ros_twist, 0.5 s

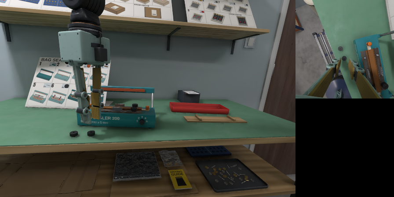R 662 -350 77, -1 0 -100, -49 -87 0, 33. Base. Camera 541 101 237, -14 -96 -23, -99 13 4

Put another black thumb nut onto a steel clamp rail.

twist: {linear: {x: 0.006, y: 0.001, z: -0.029}, angular: {x: 0.00, y: 0.00, z: 0.30}}
gripper: {position: 0.033}
cmd_vel: {linear: {x: 0.000, y: 0.000}, angular: {z: 0.000}}
